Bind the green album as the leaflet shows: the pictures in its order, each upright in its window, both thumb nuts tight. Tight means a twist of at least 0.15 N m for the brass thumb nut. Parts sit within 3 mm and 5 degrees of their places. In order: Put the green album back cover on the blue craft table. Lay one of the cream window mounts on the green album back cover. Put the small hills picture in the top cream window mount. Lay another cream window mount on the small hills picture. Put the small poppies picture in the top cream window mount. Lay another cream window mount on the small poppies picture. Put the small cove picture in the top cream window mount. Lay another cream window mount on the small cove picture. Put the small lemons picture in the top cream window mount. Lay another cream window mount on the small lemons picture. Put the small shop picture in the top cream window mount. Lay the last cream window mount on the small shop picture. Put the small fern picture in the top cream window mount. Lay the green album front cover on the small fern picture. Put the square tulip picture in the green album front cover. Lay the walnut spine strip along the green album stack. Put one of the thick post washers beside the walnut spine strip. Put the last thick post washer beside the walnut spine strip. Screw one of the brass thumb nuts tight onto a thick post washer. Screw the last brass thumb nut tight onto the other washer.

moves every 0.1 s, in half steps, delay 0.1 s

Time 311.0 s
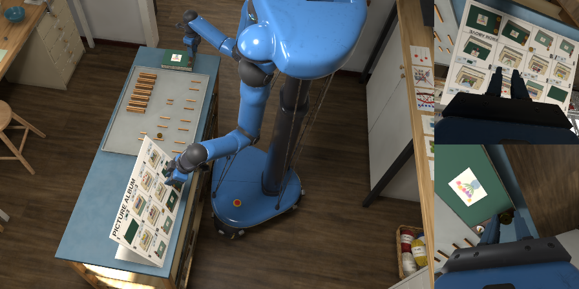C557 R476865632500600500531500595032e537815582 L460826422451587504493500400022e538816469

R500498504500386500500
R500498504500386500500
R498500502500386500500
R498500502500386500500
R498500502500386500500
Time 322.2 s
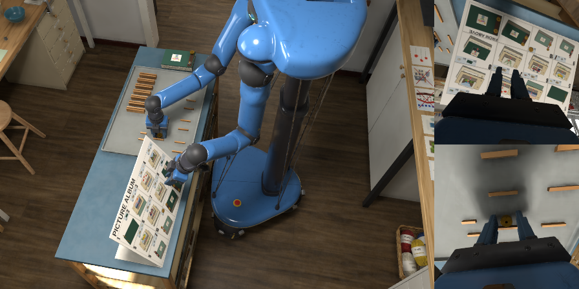C557 R441874506500600500600500493040e506803550 L460826422451587504493500400022e538816469

R500500500500500500460
hold
hold
hold
hold
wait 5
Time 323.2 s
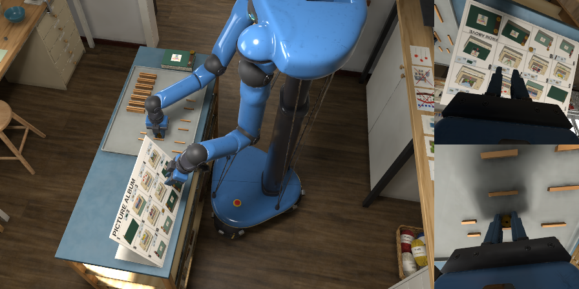C557 R440874506500600500600500493022e506803550 L460826422451587504493500400022e538816469

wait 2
R503474512500498500500
R508452527500494500500
R519452559500488500500
R529462590500482500500
R535474609500478500500
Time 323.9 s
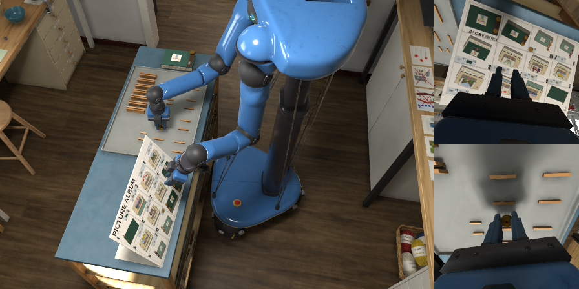C557 R443866515500600500600500500022e511806555 L460826422451587504493500400022e538816469

R536484617502476500500
R536488619502472498500
R538490619502470498500
R538490619502468500500
R538488619502466500500
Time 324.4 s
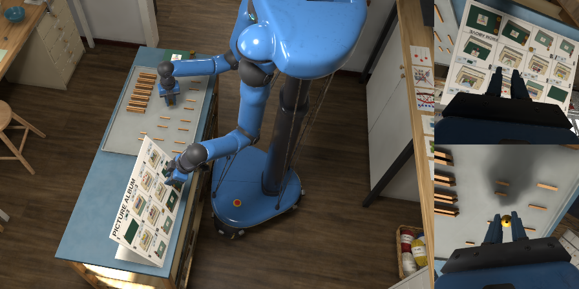C557 R453862547500600500597500525022e527814570 L460826422451587504493500400022e538816469

R536488619500464500500
R536488619502466500500
R538488621502466500500
R538490619502468500500
R536490619502470500500
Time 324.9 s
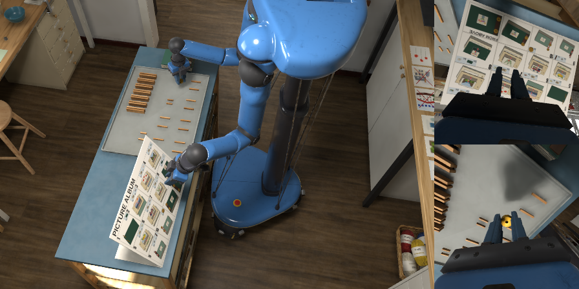C557 R464858579500600499584501555022e541816576 L460826422451587504493500400022e538816469

R536488619502472500500
R536492617502474500500
R535500609502478500500
R527512582502484500500
R516524551
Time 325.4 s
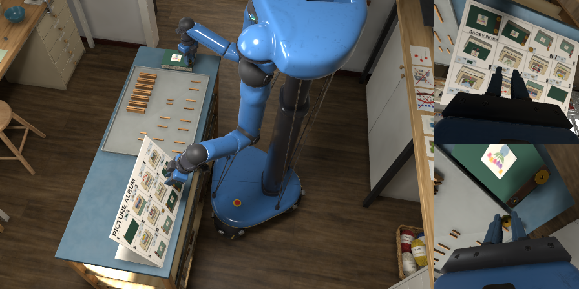C557 R473857610499600499569501573022e544816577 L460826422451587504493500400022e538816469

R506518524502496498500
hold
hold
hold
hold
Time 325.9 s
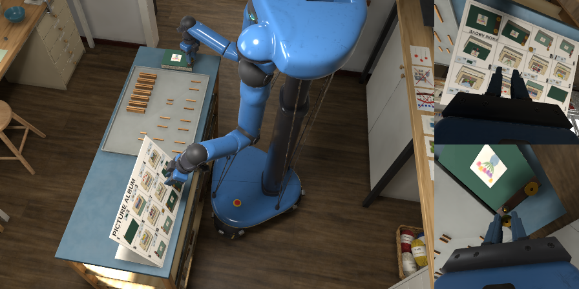C557 R474860614500600500566500575022e543816577 L460826422451587504493500400022e538816469

hold
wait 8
R491506507
R483514513502500502500
R487516511
R494514504500500500500
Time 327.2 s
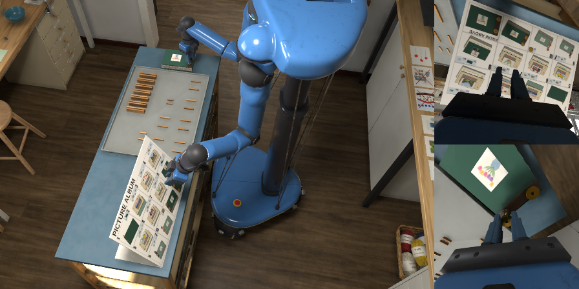C557 R472862616500600500566500575022e541816578 L460826422451587504493500400022e538816469

R500514500
R500512500
R500508500
hold
hold
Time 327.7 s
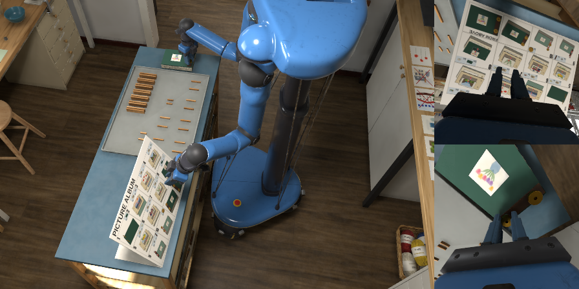C557 R472865616500600500566500575022e541816578 L461826422450587504493500400022e538816469

R502502500502546500500
R502502502502592500500
R502502502500610500500
R502502502500610500500
R504502500500610500500
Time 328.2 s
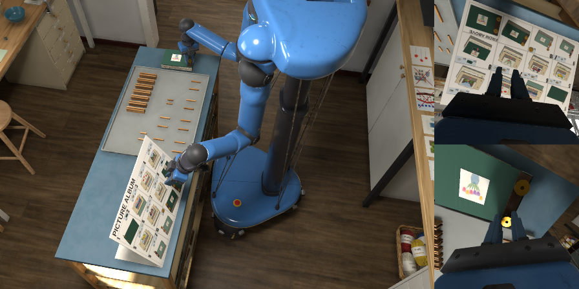C557 R472865616500600500598500519022e542816578 L460826422451587504493500400022e538816469

R504502500500610500500
R504502500500610500500
R504502500500610500500
R504504498500610500500
R502504498500610500500
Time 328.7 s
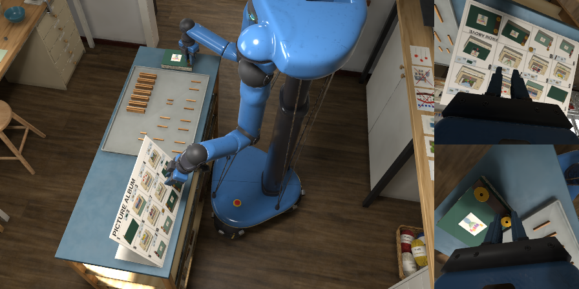C557 R472865616500600500573500432022e542816578 L460826422451587504493500400022e538816469

R502504498500610500500
R502504498500610500500
R502504498500610500500
R502504498500608500500
R500504498500608500500
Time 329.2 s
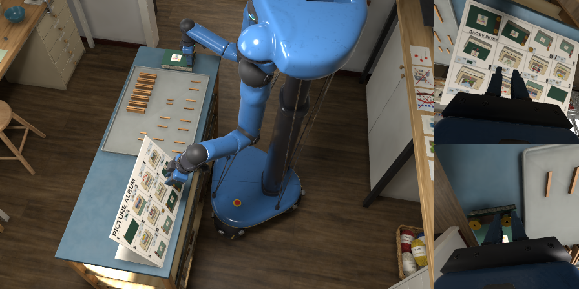C557 R473865616500600500477500403022e542816578 L460826422451587504493500400022e538816469

R500504498500610500500
R500504498500610500500
R500504498500610500500
R500504498500610500500
R498504498500608500500
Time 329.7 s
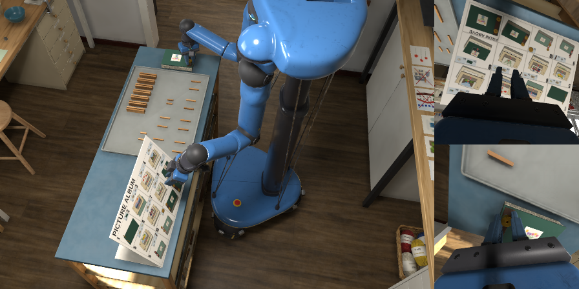C557 R472865615500600500404500471022e542816578 L460826422451587504493500400022e538816469

R498504498500608500500
R498504500500610500500
R498504500500610500500
R498504500500610500500
R498504502500610500500
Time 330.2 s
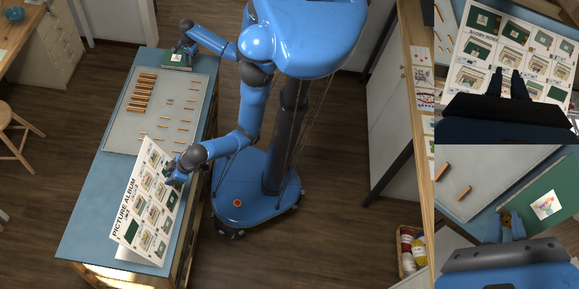C557 R472865615500600500434500575022e542816578 L460826422451587504493500400022e538816469

R500504502500608500500
R500504502500610500500
R500504502500602500510
R500504502500564500500
R500502500
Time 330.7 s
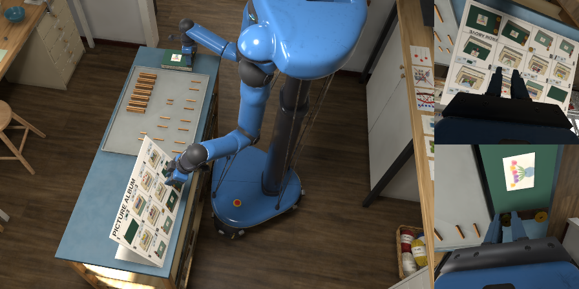C557 R472865616500600500525500597022e541816578 L460826422451587504493500400022e538816469

hold
hold
hold
hold
hold
R500500500500452500500
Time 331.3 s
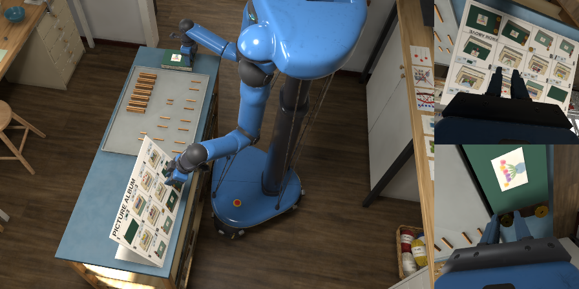C557 R471865616500600500528500596032e541816578 L460826422451587504493500400022e538816469

R500500498500402500500
R500500496500386500500
R502498498500384500500
R502498498500384500500
R502500498500384500500
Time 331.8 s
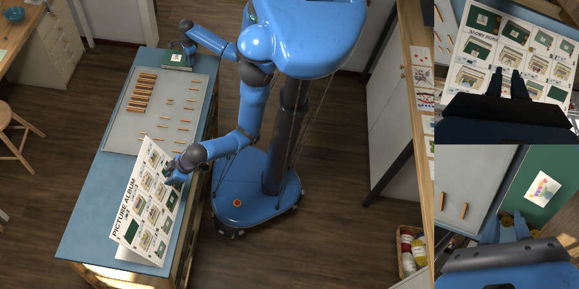C557 R472865615500600500441500581032e542816578 L460826422451587504493500400022e538816469

R504500498500384500500
R504500500500384500500
R504500500500384500500
R502500500500384500500
R502498502500384500500
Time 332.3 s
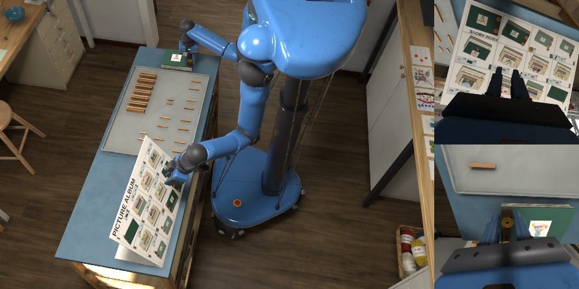C557 R472865615500600500401500484032e542816578 L460826422451587504493500400022e538816469

R502498502500384500500
R502500502500384500500
R502500502500384500500
R500500502500384500500
R500500504500384500500
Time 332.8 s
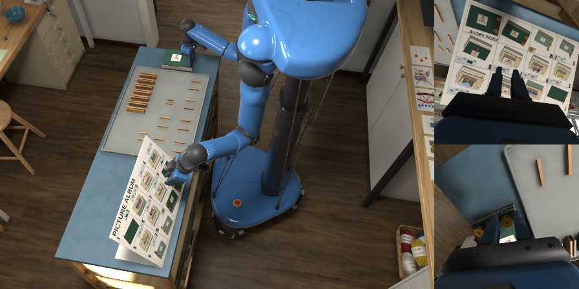C557 R473865616500600500481500402032e543816578 L460826422451587504493500400022e538816469

R500498504500384500500
R500498502502384500500
R498500502502384500500
R498500502500384500500
R498500502500384500500
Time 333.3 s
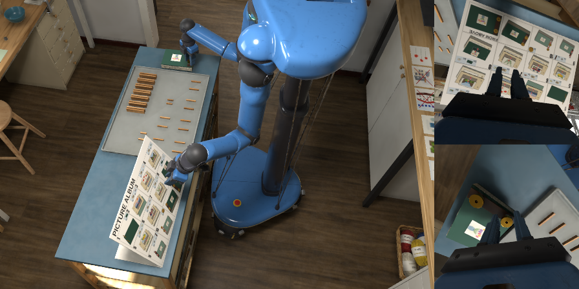C557 R473865616500600500572500431032e542816578 L460826422451587504493500400022e538816469

R498500500500384500500
R498500500500384500500
R498498500500382500500
R498498498500384500500
R498500498500392500468
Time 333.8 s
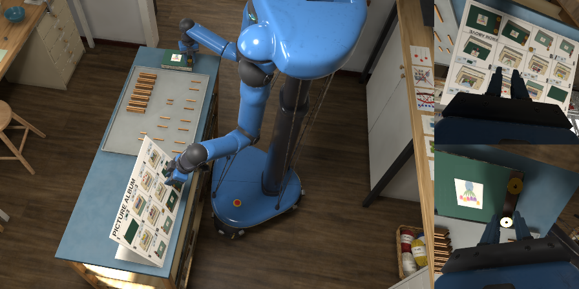C557 R472865616500600500590500544032e541816578 L460826422451587504493500400022e538816469

R498500500500434500500
R498498500500478500500
hold
R500500500
hold
R500500500500508500500
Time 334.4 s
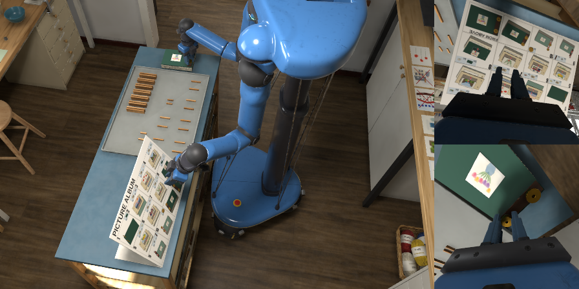C557 R472865616500600500573500568023e541816578 L460826422451587504493500400022e538816469

R502500500500548500500
R502500502500592500500
R504500500500612500500
R504500500502616500500
R504500500500616500500
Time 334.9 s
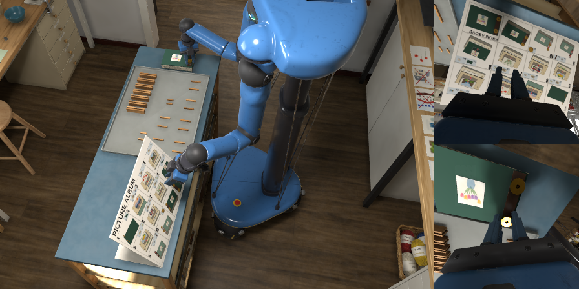C557 R472865616500600500600500506023e542816578 L460826422451587504493500400022e538816469

R504500500500616500500
R504500498500616500500
R502500498500616500500
R502500498500616500500
R502500498500616500500
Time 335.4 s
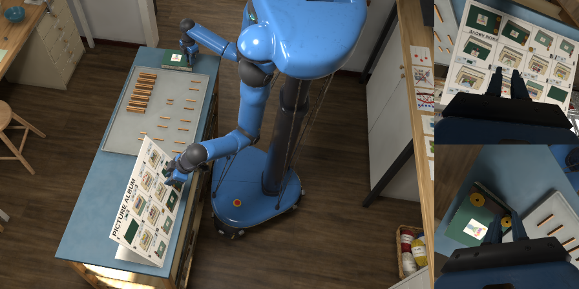C557 R473865616500600500559500419023e542816578 L460826422451587504493500400022e538816469

R502500498500616500500
R500500498500616500500
R500500498500616500500
R500500498500616500500
R500500498500616500500
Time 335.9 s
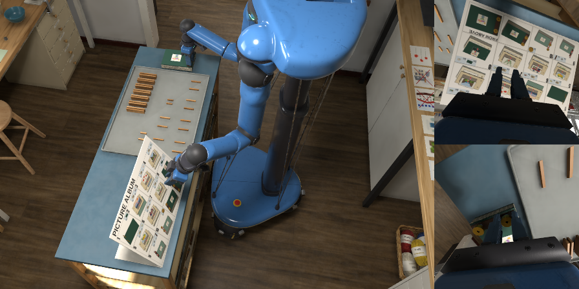C557 R473865615500600500454500411023e542816578 L460826422451587504493500400022e538816469

R498500498500618500500
R498500498500616500500
R498500500500616500500
R498500500500616500500
R498500500500616500500
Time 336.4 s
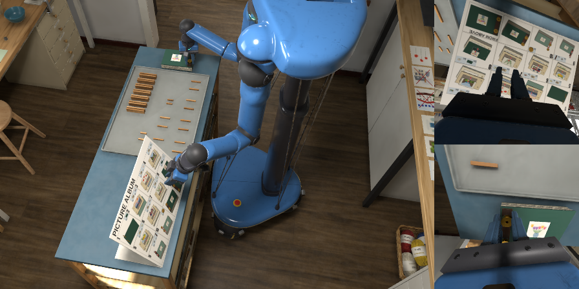C557 R472865615500600500400500501023e542816578 L460826422451587504493500400022e538816469

R498500500500616500500
R498500502500616500500
R498500502500616500500
R500500502500616500500
R500500502500616500500
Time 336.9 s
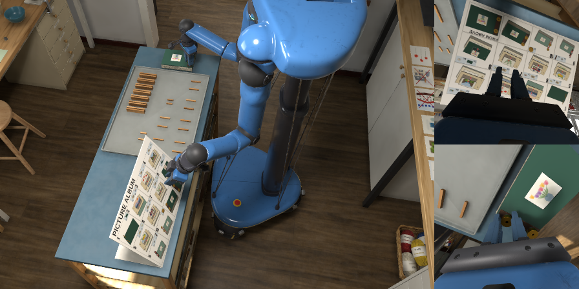C557 R471865615500600500456500590023e542816578 L460826422451587504493500400022e538816469

R500500502500608500510
R500500502500568500509
hold
R500500500500504500500
hold
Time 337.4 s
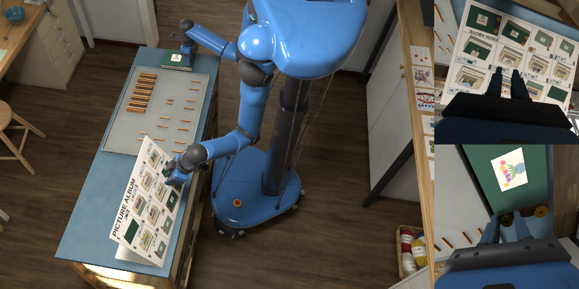C557 R472865616500600500529500596033e541816578 L460826422451587504493500400022e538816469

R500500500
hold
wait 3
R500500498500450500500
R500500498500400500500
R500500498500384500500
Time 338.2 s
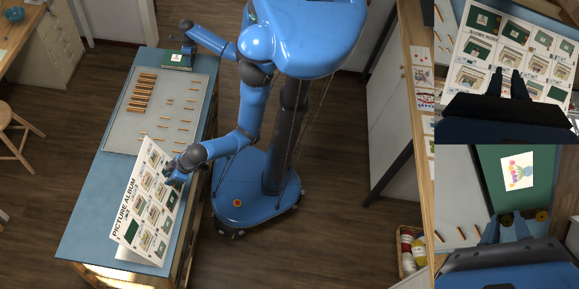C557 R471865616500600500492500600032e542816578 L460826422451587504493500400022e538816469

R502498498500386500500
R502498498500384500500
R502500498500384500500
R504500498500384500500
R504500498500384500500
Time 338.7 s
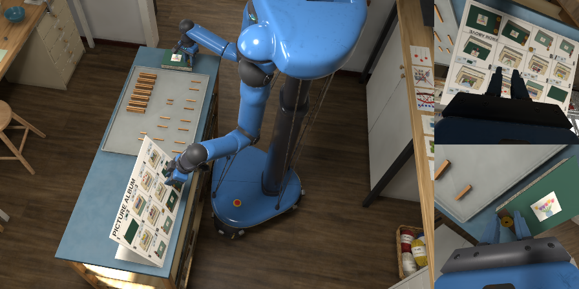C557 R472865615500600500412500548032e542816578 L460826422451587504493500400022e538816469

R504500500500384500500
R502500502500384500500
R502500502500384500500
R502500502500384500500
R502498502500384500500
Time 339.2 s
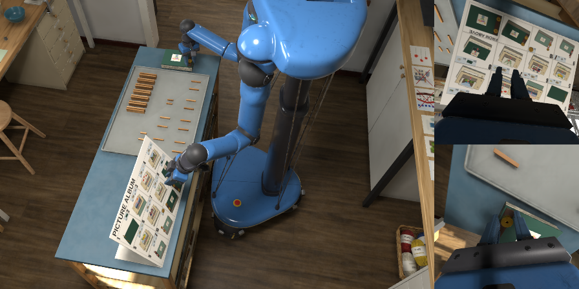C557 R473865615500600500425500434032e543816577 L460826422451587504493500400022e538816469

R502498502500384500500
R500500502500384500500
R500500504500384500500
R500500504500384500500
R500500502502384500500
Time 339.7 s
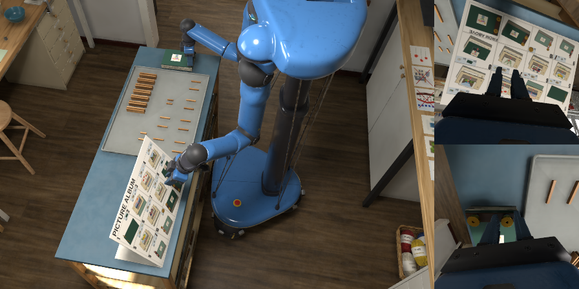C557 R473865616500600499525499403032e542816578 L460826422451587504493500400022e538816469

R498500502502384500500
R498500502500384500500
R498498500500384500500
R498498500500384500500
R498500500500384500500
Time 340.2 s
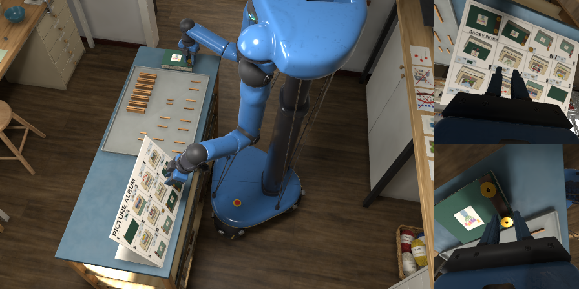C557 R472865616500600500595500469032e542816578 L460826422451587504493500400022e538816469

R498500500500384500500
R498500500500384500500
R498500498500392500468
R498500498500434500500
R498498500500476500500
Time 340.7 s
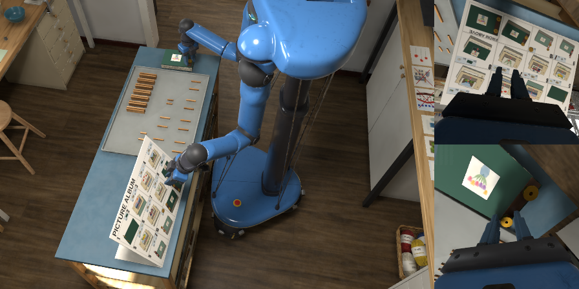C557 R472865616500600500574500567032e541816578 L460826422451587504493500400022e538816469

hold
hold
hold
R502500500
hold
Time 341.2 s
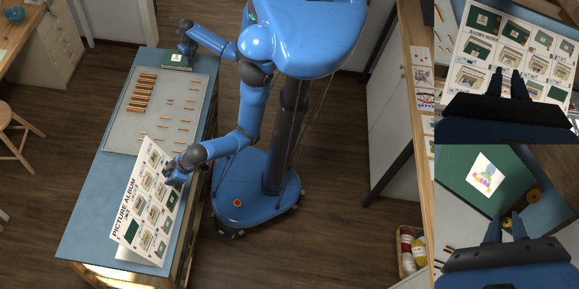C557 R472865616500600500573500569024e541816578 L460826422451587504493500400022e538816469

R502500500500508500500
R502500500500550500500
R502500502500594500500
R504500502500612500500
R504500500502616500500
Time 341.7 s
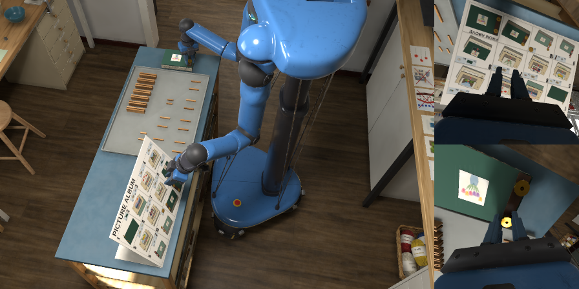C557 R472865617500600500599500517024e541816578 L460826422451587504493500400022e538816469

R504500500502616500500
R504500500500616500500
R502500498500616500500
R502500498500616500500
R502500498500616500500
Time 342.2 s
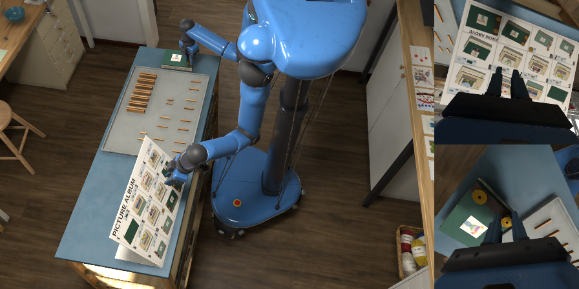C557 R473865616500600500568500427024e542816578 L460826422451587504493500400022e538816469

R502500498500616500500
R500500498500616500500
R500500498500616500500
R500500498500618500500
R498500498500616500500
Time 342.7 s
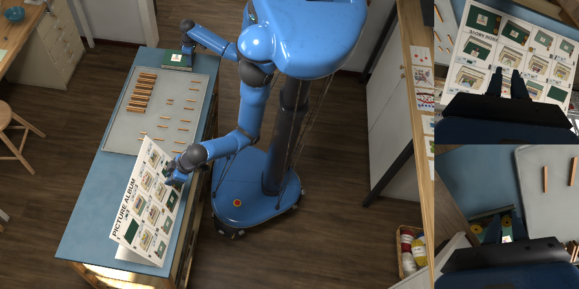C557 R473865615500600500454500411024e542816578 L460826422451587504493500400022e538816469

R498500498500616500500
R498500500500616500500
R498500500500616500500
R498500500500618500500
R498500500500616500500
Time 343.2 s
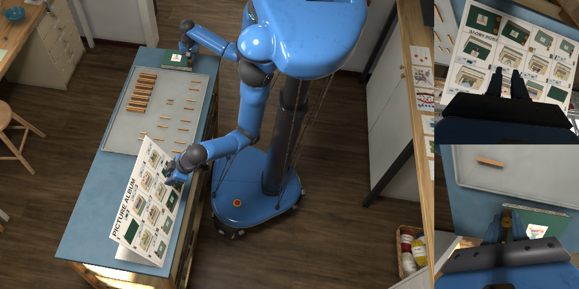C557 R472865615500600500400500501024e542816578 L460826422451587504493500400022e538816469

R498502502500616500500
R498502502500616500500
R498502502500616500500
R498502502500616500500
R500502502500616500500
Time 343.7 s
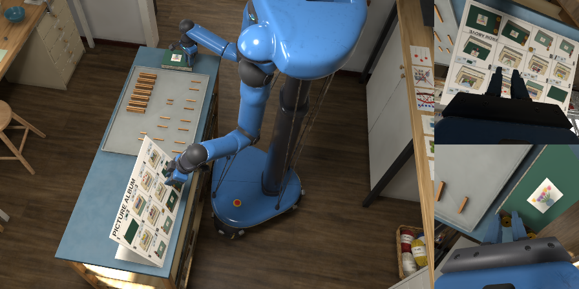C557 R471865615499600500447500585024e542816578 L460826422451587504493500400022e538816469

R500502504500616500500
R500502502500608500510
R500502502500568500508
hold
R500502500500504500500
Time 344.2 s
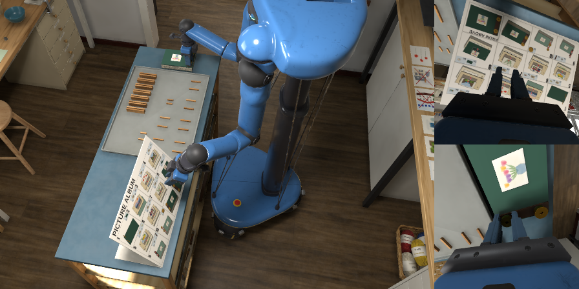C557 R471865616500600500529500596029e541816578 L460826422451587504493500400022e538816469

R500500500
hold
hold
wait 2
R500498498500450500500
R500498498500400500500
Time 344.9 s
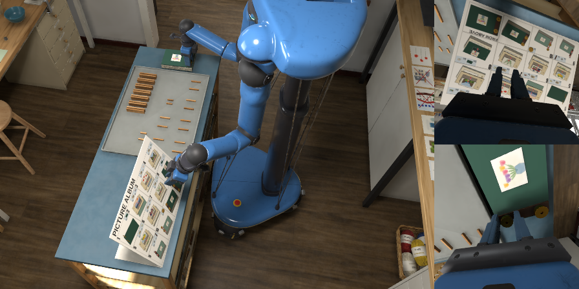C557 R471865616500600500529500596032e542816578 L460826422451587504493500400022e538816469

R502500498500384500500
R502500498500386500500
R502500498500384500500
R502500498500384500500
R502500498500384500500
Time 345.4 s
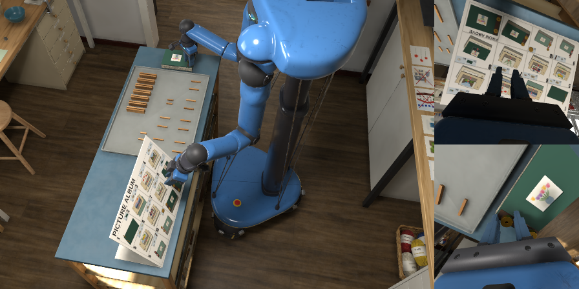C557 R472865615500600500425500566032e542816578 L460826422451587504493500400022e538816469

R504498498500384500500
R504498500500384500500
R502500502500384500500
R502500502500384498500
R502500502500384498500
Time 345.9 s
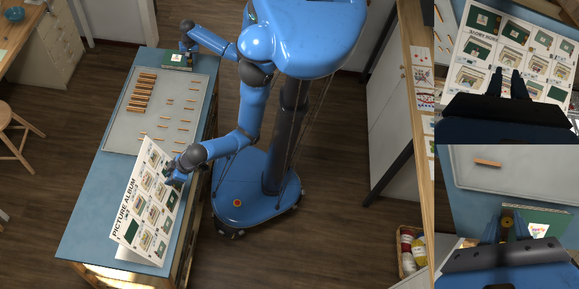C557 R472865615499600500404499473032e543816578 L460826422451587504493500400022e538816469

R502500502500384500500
R502498502500384500500
R502498502500384500500
R500500502500384500500
R500500502500384500500
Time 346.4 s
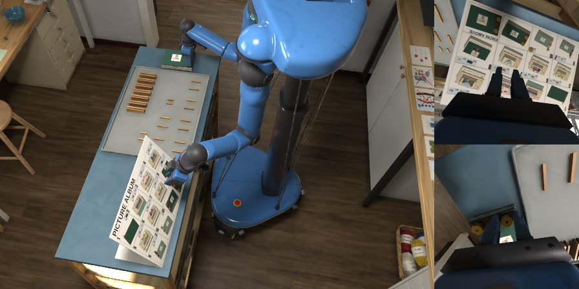C557 R473865616500600500481500402032e542816578 L460826422451587504493500400022e538816469

R498500504500384500500
R498498504500384500500
R498498502500384500500
R498500500500384500500
R498500500500384500500
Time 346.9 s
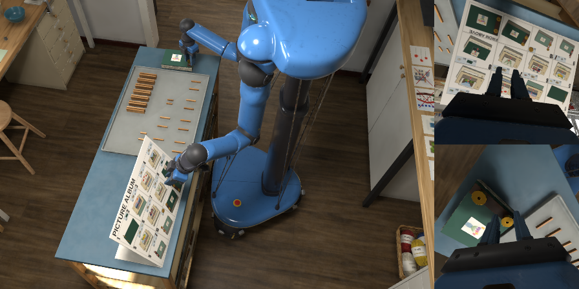C557 R472865616500600500586500449032e542816578 L460826422451587504493500400022e538816469

R498500500500384500500
R498498500500384500500
R498498498500384500500
R498500498500392502468
R498500500500434502500
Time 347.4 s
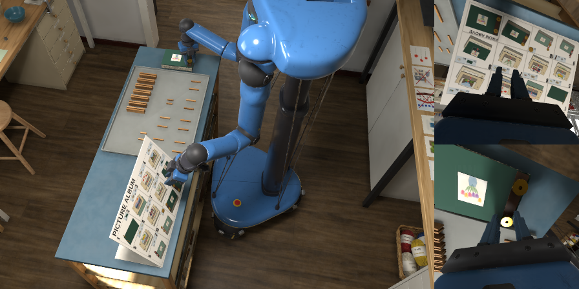C557 R472865616500600500585500553032e542816578 L460826422451587504493500400022e538816469

R500500500500478500500
hold
hold
hold
R500498500500508500500
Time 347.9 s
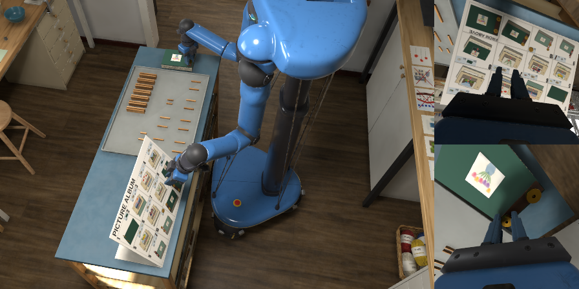C557 R472865616500600500573500569022e542816578 L460826422451587504493500400022e538816469

R500498502500548500500
R502500502500594500500
R502500502500614500500
R504500500500614500500
R504500500500614500500
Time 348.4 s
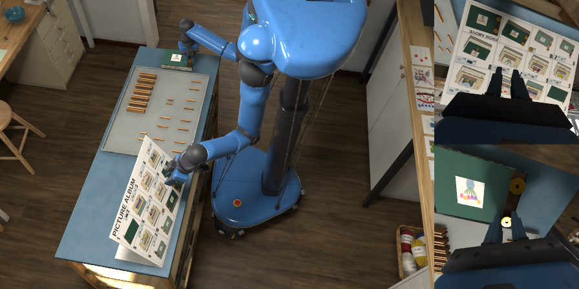C557 R472865616500600500599500516022e542816578 L460826422451587504493500400022e538816469

R504500500500616500500
R504500500500618500500
R502500498500616500500
R502500498500616500500
R502500498500616500500
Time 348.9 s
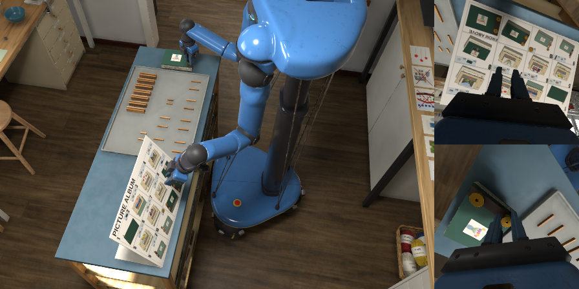C557 R473865616500600500550500413022e542816578 L460826422451587504493500400022e538816469

R502500498500616500500
R500500498500616500500
R500500498500616500500
R500500498500616500500
R500500498500616500500
